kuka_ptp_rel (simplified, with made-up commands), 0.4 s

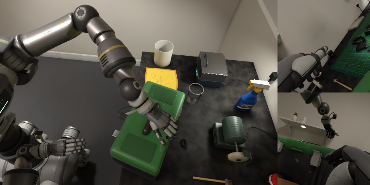R joints 46 37 -106 135 -69 -87 113, 383 9 96, 68 47 -56, 68 -13 72, 81, tips 13 -11 103, 18 89 104, 3 90 105, -10 90 102, -24 88 86. L joints 131 25 -125 91 -121 26 -112, 737 13 267, 28 -15 -95, -83 45 -32, 0, tips 54 -80 67, 19 -67 88, 4 -71 94, -11 -65 88, -26 -58 76. Torso joints 213. Camera 682 -277 897, -7 59 -80, 99 13 1

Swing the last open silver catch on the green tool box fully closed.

END
